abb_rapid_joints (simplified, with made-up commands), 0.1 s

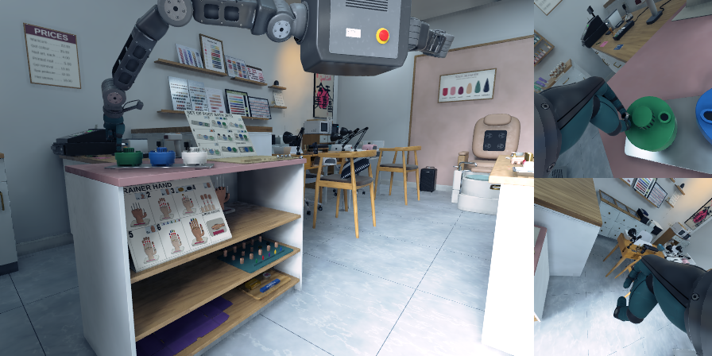R joints 98 70 -75 110 76 -82 40, 544 -332 1259, 1 0 -100, 100 -1 1, 11, tips 17 29 107, 17 65 108, 7 44 74, -10 40 66. L joints 47 98 -105 64 14 22 91, 270 821 877, 2 3 -100, -94 -33 -3, 4, tips 15 -33 124, 16 -59 125, 7 -45 65, -10 -42 57. Torso joints 427. Base. Camera -900 531 916, 96 -25 -15, -25 -97 0
T_ROB_R: MoveAbsJ [98.0,70.4,-75.0,110.2,76.3,-81.5,39.9], v10, fine, tool0;
T_ROB_R: g_MoveTo 10.6;
T_ROB_R: Set_thumb [17.1,28.9,107.0];
T_ROB_R: Set_index [17.4,65.1,108.0];
T_ROB_R: Set_middle [6.6,43.9,73.9];
T_ROB_R: Set_ring [-9.9,40.2,65.9];
T_ROB_L: MoveAbsJ [46.8,98.0,-104.8,64.1,13.6,21.6,90.8], v10, fine, tool0;
T_ROB_L: g_MoveTo 3.7;
T_ROB_L: Set_thumb [15.1,-33.3,123.7];
T_ROB_L: Set_index [15.6,-59.3,125.3];
T_ROB_L: Set_middle [6.7,-44.8,64.5];
T_ROB_L: Set_ring [-9.8,-42.2,57.3];
Set_torso [427.5];
Set_base [0.0,0.0,0.0];

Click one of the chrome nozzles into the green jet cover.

T_ROB_R: MoveAbsJ [98.1,70.5,-75.0,110.1,76.4,-81.6,39.7], v10, fine, tool0;
T_ROB_R: g_MoveTo 10.8;
T_ROB_R: Set_thumb [17.2,28.3,106.8];
T_ROB_R: Set_index [17.9,64.9,108.2];
T_ROB_R: Set_middle [6.5,43.5,73.5];
T_ROB_R: Set_ring [-9.9,40.3,65.3];
T_ROB_L: MoveAbsJ [47.6,97.7,-106.4,64.5,15.9,21.0,88.5], v80, fine, tool0;
T_ROB_L: g_MoveTo 0.0;
T_ROB_L: Set_thumb [19.0,-62.9,110.9];
T_ROB_L: Set_index [21.8,-30.1,110.7];
T_ROB_L: Set_middle [6.7,-44.8,63.3];
T_ROB_L: Set_ring [-9.8,-43.0,56.1];
